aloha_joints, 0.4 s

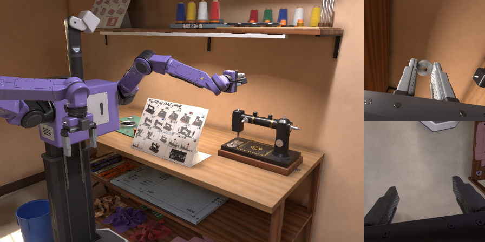R joints 151 58 49 129 -28 -102 90, 368 -211 1035, 0 0 -100, 0 100 0, 94. L joints 134 -11 -24 69 -45 -86 -136, 609 502 1225, 0 100 0, 0 0 -100, 27. Torso joints 707. Base. Camera 1287 -773 1445, -60 74 -29, 78 63 1
[2.343, -0.196, -0.423, 1.197, -0.786, -1.496, -2.379, 0.29, 2.637, 1.019, 0.855, 2.255, -0.482, -1.773, 1.562, 1.00, 0.707, 0.000, 0.000, 0.000]

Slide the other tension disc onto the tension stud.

[2.354, -0.200, -0.423, 1.212, -0.789, -1.490, -2.376, 0.00, 2.644, 1.025, 0.855, 2.263, -0.482, -1.775, 1.568, 1.00, 0.707, -0.001, 0.000, 0.000]
